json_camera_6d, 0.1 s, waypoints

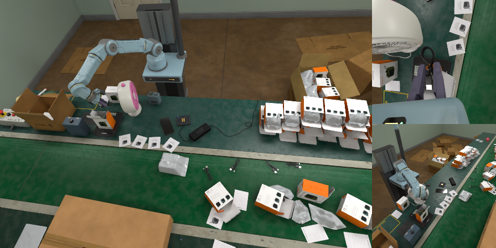R -519 -125 1450, 60 44 67, 16 76 -63, 16. Base. Camera 1312, -10 -58 -81
{"arm": {"position": [-0.519, -0.125, 1.450], "rotation": [0.785, -0.487, -0.384, 0.159, 0.757, -0.634], "gripper": 0.016}, "base": [0.000, 0.000, 0.000]}

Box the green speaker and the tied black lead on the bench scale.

{"arm": {"position": [-0.576, -0.118, 1.487], "rotation": [0.799, -0.395, -0.453, 0.023, 0.774, -0.633], "gripper": 0.000}, "base": [0.000, -0.001, 0.000]}
